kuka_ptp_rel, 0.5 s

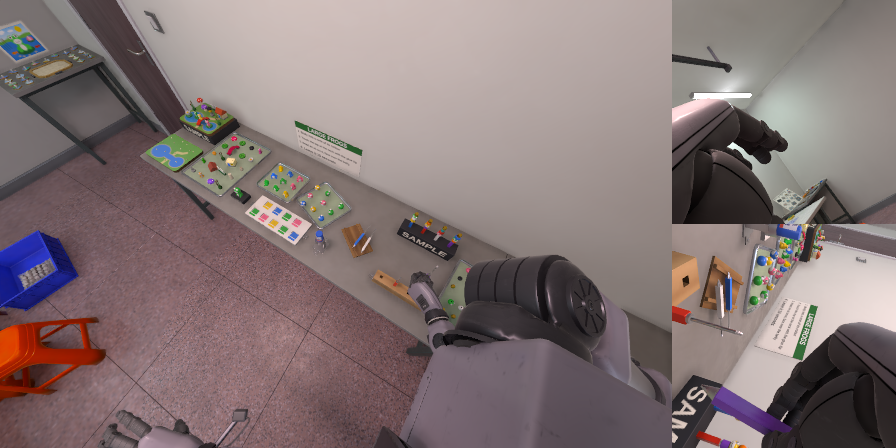R joints -64 6 102 -103 -54 69, 61 -410 214, -2 -91 -42, 100 -4 3, 6, tips 15 36 124, 21 57 126, 5 57 125, -12 42 56, -28 40 51. L joints -26 8 136 136 32 -134, 443 257 384, 75 26 -61, -59 -17 -79, 96, tips 15 12 123, 26 -105 124, 5 -106 125, -16 -106 122, -40 -102 103. Torso joints 666. Base. Camera 197 -55 983, 28 -42 -87, -83 -55 0

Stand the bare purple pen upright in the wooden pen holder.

R: PTP_REL {A1 13.51, A2 -4.12, A3 -33.56, A4 -18.01, A5 -19.60, A6 11.39}
R: GRIP(0.0)
L: PTP_REL {A1 -0.10, A2 -0.08, A3 0.00, A4 -0.08, A5 -0.08, A6 0.03}
